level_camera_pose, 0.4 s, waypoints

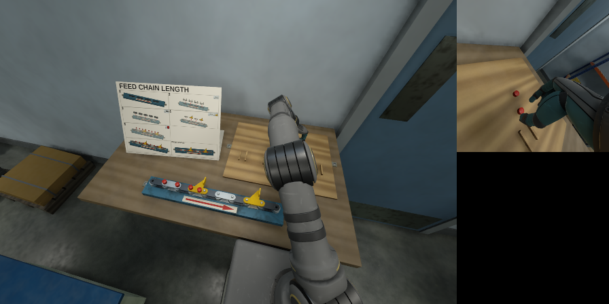R 275 562 522, 0 100 0, 100 0 3, 16, tips 12 19 104, 13 60 105, 6 36 62. Base. Head 13 50. Camera 1503, 0 77 64, 100 0 0
R569641380500600500600500503016t500500500i500500500m500500500 B500500500 E500500

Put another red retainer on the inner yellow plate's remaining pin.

R582650387500600500600500504016
